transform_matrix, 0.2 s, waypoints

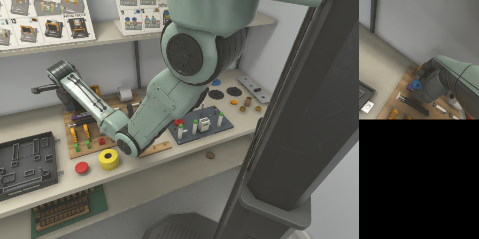R 697 -163 112, 1 0 -100, 76 -65 1, 26, tips 20 34 148, 31 79 150, 8 79 149, -14 52 68. Base. Camera -23 360 747, 26 -70 -67, -91 -40 6
matrix: 0.652 0.758 0.010 0.697 0.758 -0.652 0.003 -0.163 0.009 0.005 -1.000 0.112; gripper: 0.026; thumb: 0.020 0.034 0.148; index: 0.031 0.079 0.150; middle: 0.008 0.079 0.149; ring: -0.014 0.052 0.068
base: 0.000 0.000 0.000

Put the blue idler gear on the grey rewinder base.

matrix: 0.658 0.753 0.000 0.651 0.753 -0.658 -0.003 -0.183 -0.002 0.002 -1.000 0.122; gripper: 0.011; thumb: 0.021 0.051 0.144; index: 0.030 0.069 0.147; middle: 0.008 0.071 0.147
base: 0.000 0.000 -0.001
